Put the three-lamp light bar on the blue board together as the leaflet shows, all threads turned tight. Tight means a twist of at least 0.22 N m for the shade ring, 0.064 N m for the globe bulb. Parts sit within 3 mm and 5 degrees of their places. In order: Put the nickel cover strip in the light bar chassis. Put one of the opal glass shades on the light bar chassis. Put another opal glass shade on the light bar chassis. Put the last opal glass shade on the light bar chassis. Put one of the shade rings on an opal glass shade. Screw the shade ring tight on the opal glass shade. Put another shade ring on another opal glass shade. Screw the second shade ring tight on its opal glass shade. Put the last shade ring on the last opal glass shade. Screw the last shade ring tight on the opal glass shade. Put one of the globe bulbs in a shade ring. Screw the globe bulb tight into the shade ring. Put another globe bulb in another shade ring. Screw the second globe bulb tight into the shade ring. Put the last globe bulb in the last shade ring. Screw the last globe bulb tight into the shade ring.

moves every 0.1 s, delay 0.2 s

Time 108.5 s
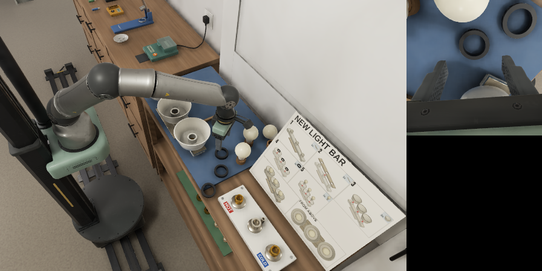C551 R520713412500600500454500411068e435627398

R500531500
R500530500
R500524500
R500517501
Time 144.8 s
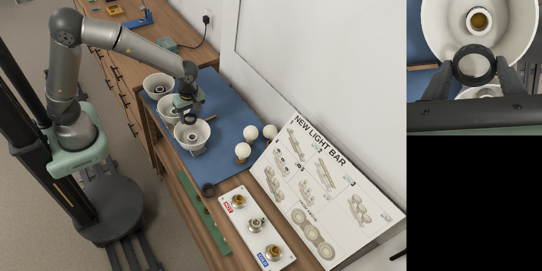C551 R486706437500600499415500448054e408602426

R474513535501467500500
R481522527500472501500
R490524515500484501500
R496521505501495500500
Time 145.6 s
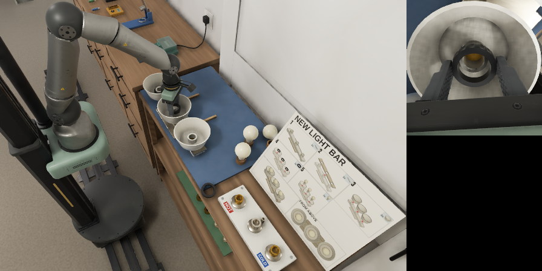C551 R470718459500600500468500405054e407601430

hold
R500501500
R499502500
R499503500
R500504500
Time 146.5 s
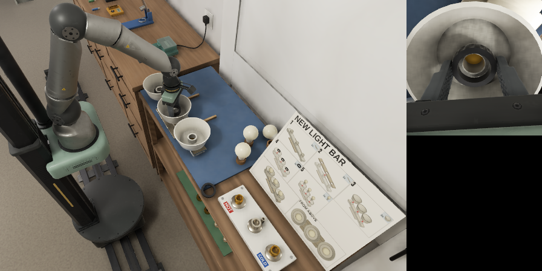C551 R470721459500600500468500405054e409602430

R500505500
R500505500e504502497
R500504500e503502497
R500500500e500500502
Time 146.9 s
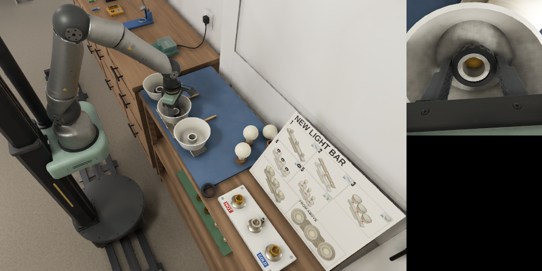C551 R470723459500600500468500405054e410603430

hold
hold
hold
hold
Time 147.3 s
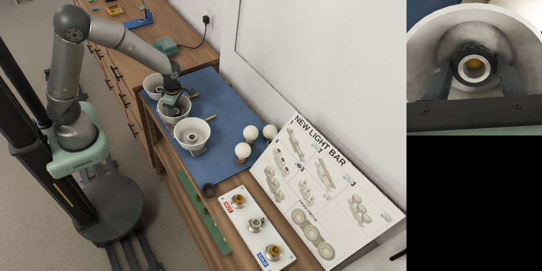C551 R470723459500600500468500405053e411603430

hold
R500500500500507500500
R500500500500517500500
R500501500499532500500
R500501500499546500500
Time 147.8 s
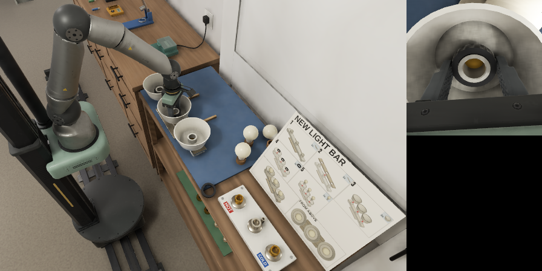C551 R470723459500600500461500408053e411603430

R500501500500553500500
R500501500499554500500
R500501499499554500500
R499501499500554500500
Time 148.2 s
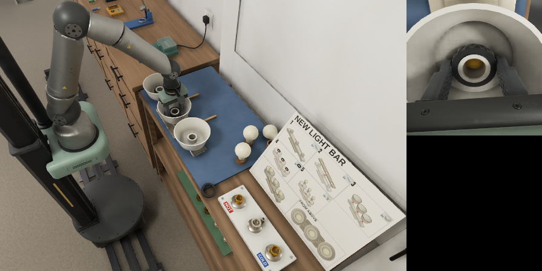C551 R471723459500600500410500456053e410603434

R499501499500554500500
R499501499499554500500
R499501499499554500500
R499501499500554500500
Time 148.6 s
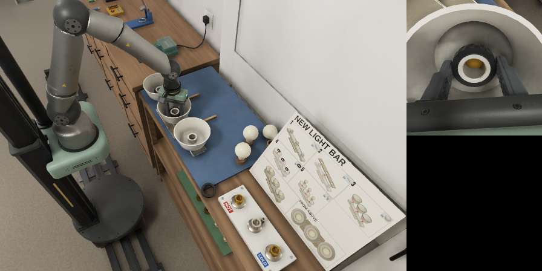C551 R471724459500600500407500537053e408602438

R499501500500554500500
R499501500499554500500
R499501500500554500500
R499501500500554500500
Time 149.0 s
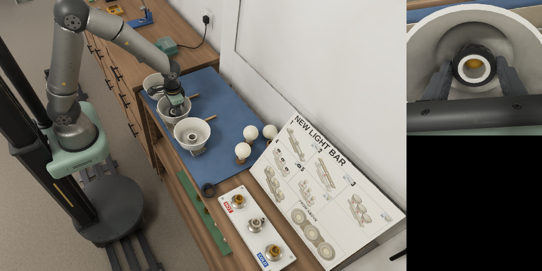C551 R471724459500600500465500594053e407602442

R498501500499554500500
R498501500500554500500
R499501500500554500500
R499501500499554500500
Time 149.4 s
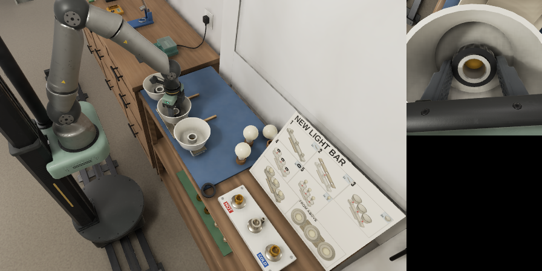C551 R471724459500600500546500589053e406602446

R499501501500554500500
R499501501500554500500
R499501501500554500500
R499501501500551500500
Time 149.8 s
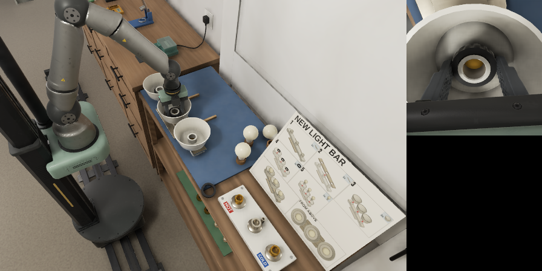C551 R471724458500600500597500526053e405603450

R499501501500537500500
R499501501500522500510
R499501501500511500500
R500500500
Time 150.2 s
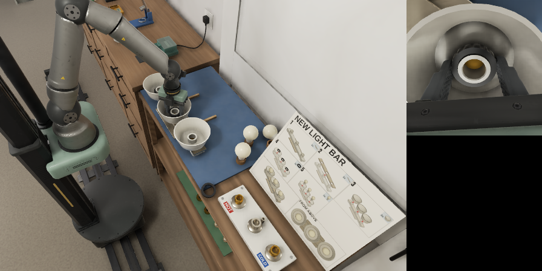C551 R471724458500600500592500461055e404603454

hold
R500500500500497500500
R500500500500487500500
R500500500500474500500
